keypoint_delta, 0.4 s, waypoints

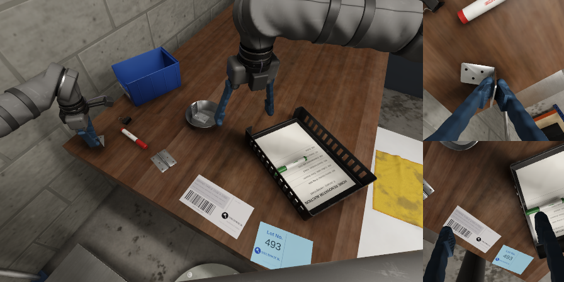R 85 413 391, 0 100 0, 97 0 25, 124. L -408 611 450, -8 100 -2, 28 0 -96, 1. Camera 1418, 0 80 59, 100 0 0

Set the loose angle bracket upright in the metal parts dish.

R500500500 L500455500499501505501501496
